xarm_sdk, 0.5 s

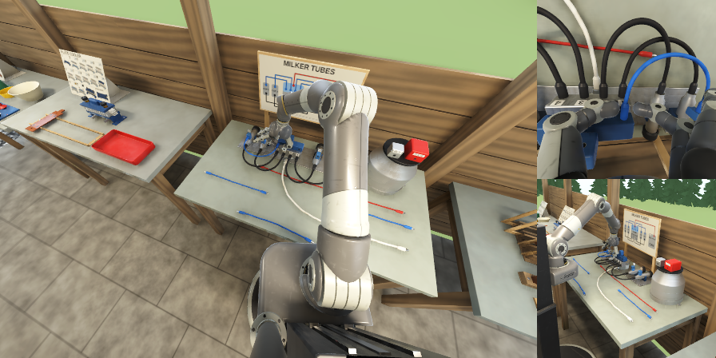R 724 138 133, 8 12 -99, 31 94 14, 20, tips 0 -23 158, 30 123 158, 0 20 160, -30 123 159. Base. Head 2 56. Camera 12 159 863, 56 2 -83, 3 -100 0
arm.set_servo_cartesian([723.5, 138.2, 132.8, 172.0, 2.0, 161.3])
arm.set_gripper_position(110)
arm.move_thumb(0.0, -22.8, 157.6)
arm.move_index(30.3, 123.3, 158.2)
arm.move_middle(0.0, 20.2, 160.2)
arm.move_ring(-30.3, 122.7, 158.6)
base.move(0.0, 0.0, 0.0)
head.move(2.0, 56.0)

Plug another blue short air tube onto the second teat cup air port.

arm.set_servo_cartesian([629.9, 174.0, 179.8, 175.6, 2.3, 183.0])
arm.set_gripper_position(120)
arm.move_thumb(0.0, -23.8, 157.6)
arm.move_index(30.3, 123.9, 157.6)
arm.move_middle(0.0, 21.2, 160.2)
arm.move_ring(-30.3, 124.2, 157.4)
head.move(2.0, 55.9)
